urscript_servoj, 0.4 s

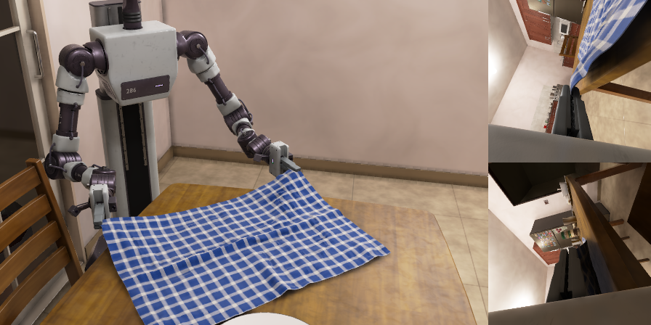R joints 4 19 -18 103 39 -21 -82, 615 -353 55, 93 -37 0, 0 0 -100, 2. L joints 7 29 -22 100 19 -15 -64, 651 287 54, 100 0 0, 0 0 -100, 2. Torso joints 604. Camera 1791 -636 813, -76 48 -44, 53 85 0
servoj([0.0679, 0.3394, -0.3096, 1.7967, 0.6855, -0.3611, -1.4230]) # right
rq_move(251) # right
servoj([0.1264, 0.5066, -0.3771, 1.7398, 0.3270, -0.2701, -1.1149]) # left
rq_move(251) # left
set_torso([0.604])

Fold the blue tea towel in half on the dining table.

servoj([0.1401, 0.3973, -0.2599, 2.0219, 0.6662, -0.6131, -1.5145]) # right
rq_move(255) # right
servoj([0.1946, 0.5487, -0.3377, 1.9714, 0.2993, -0.5362, -1.1311]) # left
rq_move(254) # left
